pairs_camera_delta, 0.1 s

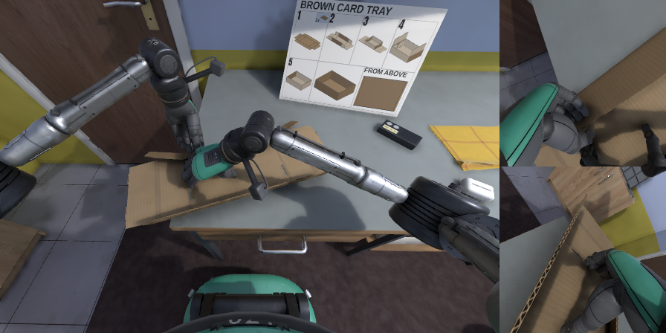R -99 35 489, -8 34 94, -97 17 -14, 96, tips 15 -12 122, 21 105 124, 4 106 125, -13 107 121, -28 104 102. L -136 -47 492, 18 93 31, 22 27 -94, 22, tips 15 -29 124, 21 -66 125, 4 -66 125, -12 -67 121, -27 -69 109. Base. Head 0 44. Camera 1218, 0 -57 -82

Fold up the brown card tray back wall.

R: position x=+0 y=+2 z=+6 rotation rx=-0.4 ry=-1.1 rz=+0.4 grip=-8 thumb thumb_x=+0 thumb_y=+5 thumb_z=+1 index index_x=+1 index_y=+0 index_z=+0 middle middle_x=+0 middle_y=-1 middle_z=+0 ring ring_x=+0 ring_y=-1 ring_z=+0 little little_x=+0 little_y=+0 little_z=+1 | L: position x=+2 y=+9 z=+2 rotation rx=-1.3 ry=+0.3 rz=+0.5 grip=+3 thumb thumb_x=+0 thumb_y=+2 thumb_z=+0 index index_x=+0 index_y=-1 index_z=+1 middle middle_x=+0 middle_y=-1 middle_z=+0 ring ring_x=+0 ring_y=+0 ring_z=+0 little little_x=+0 little_y=-1 little_z=+0 | base forward=+0 left=+0 turn_left=+0.0
